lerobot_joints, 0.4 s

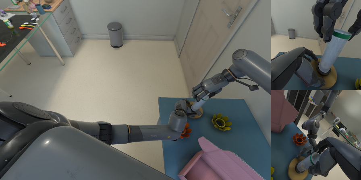R joints 62 45 -63 72 114 -84 -94, 567 -145 156, 1 1 -100, -59 80 1, 52, tips 17 13 124, 27 81 125, 6 81 125, -16 81 121. L joints 18 3 -59 68 -38 -47 140, 553 -122 28, 38 -61 -69, -81 -58 7, 43, tips 18 -5 124, 27 -84 125, 6 -45 67, -13 -42 59. Torso joints 716. Base. Head 25 55. Camera 112 31 700, 52 24 -82, 42 -91 0
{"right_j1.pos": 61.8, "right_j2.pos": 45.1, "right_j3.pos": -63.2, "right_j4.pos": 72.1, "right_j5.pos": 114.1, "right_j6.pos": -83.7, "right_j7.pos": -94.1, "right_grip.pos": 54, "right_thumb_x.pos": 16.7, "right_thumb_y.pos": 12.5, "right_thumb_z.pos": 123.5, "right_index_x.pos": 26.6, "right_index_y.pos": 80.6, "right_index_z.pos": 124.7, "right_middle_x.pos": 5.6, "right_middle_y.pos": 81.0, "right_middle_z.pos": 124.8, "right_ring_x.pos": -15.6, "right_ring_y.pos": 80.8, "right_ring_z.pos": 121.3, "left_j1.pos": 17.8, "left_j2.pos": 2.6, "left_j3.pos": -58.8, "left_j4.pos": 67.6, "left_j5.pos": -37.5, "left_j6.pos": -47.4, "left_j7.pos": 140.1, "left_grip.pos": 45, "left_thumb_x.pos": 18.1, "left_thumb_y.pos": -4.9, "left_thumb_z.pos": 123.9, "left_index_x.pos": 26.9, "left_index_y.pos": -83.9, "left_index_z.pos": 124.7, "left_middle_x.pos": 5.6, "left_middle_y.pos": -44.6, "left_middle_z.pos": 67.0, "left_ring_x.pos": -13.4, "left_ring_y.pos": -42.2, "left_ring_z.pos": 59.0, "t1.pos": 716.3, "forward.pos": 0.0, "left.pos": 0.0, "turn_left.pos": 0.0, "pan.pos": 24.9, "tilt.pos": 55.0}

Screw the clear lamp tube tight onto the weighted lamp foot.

{"right_j1.pos": 69.7, "right_j2.pos": 30.5, "right_j3.pos": -69.7, "right_j4.pos": 56.3, "right_j5.pos": 105.3, "right_j6.pos": -106.0, "right_j7.pos": -132.7, "right_grip.pos": 54, "right_thumb_x.pos": 16.3, "right_thumb_y.pos": 12.4, "right_thumb_z.pos": 123.5, "right_index_x.pos": 27.0, "right_index_y.pos": 80.8, "right_index_z.pos": 124.7, "right_middle_x.pos": 5.6, "right_middle_y.pos": 81.1, "right_middle_z.pos": 124.8, "right_ring_x.pos": -15.5, "right_ring_y.pos": 81.0, "right_ring_z.pos": 121.3, "left_j1.pos": 18.2, "left_j2.pos": 2.0, "left_j3.pos": -58.7, "left_j4.pos": 65.4, "left_j5.pos": -36.0, "left_j6.pos": -47.1, "left_j7.pos": 139.8, "left_grip.pos": 29, "left_thumb_x.pos": 16.7, "left_thumb_y.pos": -11.7, "left_thumb_z.pos": 124.0, "left_index_x.pos": 26.0, "left_index_y.pos": -78.1, "left_index_z.pos": 124.8, "left_middle_x.pos": 5.6, "left_middle_y.pos": -44.6, "left_middle_z.pos": 67.1, "left_ring_x.pos": -13.3, "left_ring_y.pos": -42.2, "left_ring_z.pos": 58.9, "t1.pos": 715.7, "forward.pos": 0.0, "left.pos": 0.0, "turn_left.pos": 0.0, "pan.pos": 24.9, "tilt.pos": 55.0}
